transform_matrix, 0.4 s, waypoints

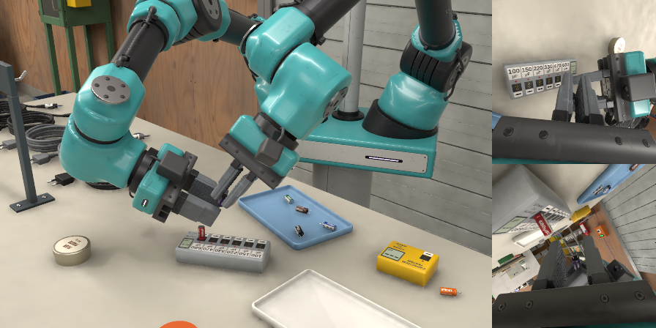R 768 -58 80, -22 86 -46, -93 -5 36, 26. L 784 -30 110, 36 -53 -77, -6 -84 55, 8. Camera 1389 225 435, -86 -32 -39, -35 94 -1
right matrix: -0.286 -0.933 -0.219 0.768 -0.508 -0.046 0.860 -0.058 -0.813 0.357 -0.461 0.080; gripper: 0.026
left matrix: 0.930 -0.056 0.364 0.784 0.157 -0.835 -0.527 -0.030 0.333 0.547 -0.768 0.110; gripper: 0.008

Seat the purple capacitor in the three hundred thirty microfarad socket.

right matrix: -0.240 -0.949 -0.206 0.771 -0.534 -0.049 0.844 -0.072 -0.811 0.313 -0.494 0.081; gripper: 0.068
left matrix: 0.930 -0.055 0.364 0.784 0.157 -0.835 -0.527 -0.030 0.333 0.547 -0.768 0.111; gripper: 0.000
